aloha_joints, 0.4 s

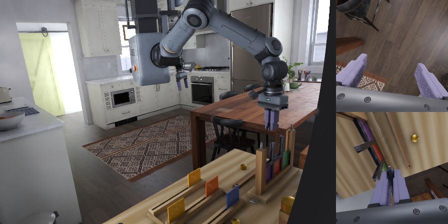R joints -5 119 -32 95 -50 26 85, 310 -663 215, 0 0 -100, -21 98 1, 12. L joints -15 105 6 131 -66 5 -97, 347 388 219, 10 -9 -99, -79 -61 -2, 94. Torso joints 598. Base. Camera -281 -1336 520, 26 93 -26, 95 -29 -8
[-0.261, 1.836, 0.106, 2.283, -1.145, 0.086, -1.697, 1.00, -0.091, 2.073, -0.566, 1.659, -0.871, 0.450, 1.488, 0.13, 0.598, 0.000, 0.000, 0.000]

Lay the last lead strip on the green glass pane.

[-0.260, 1.835, 0.105, 2.284, -1.145, 0.086, -1.698, 1.00, -0.381, 2.076, -0.339, 1.467, -0.850, 0.537, 1.276, 0.00, 0.598, 0.000, 0.000, 0.000]
